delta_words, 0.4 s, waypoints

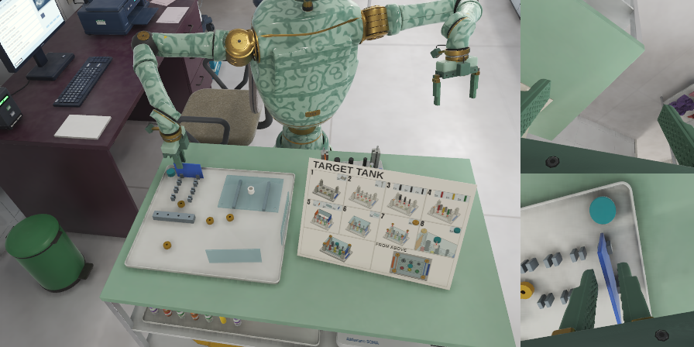R -353 978 989, 0 100 0, 17 0 99, 22. L 549 825 1053, 8 92 -38, 98 0 21, 110. Base. Camera 1056, -6 73 68, 100 8 0

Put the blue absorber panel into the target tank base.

R right 1 down 12 tipaway 0 L right 0
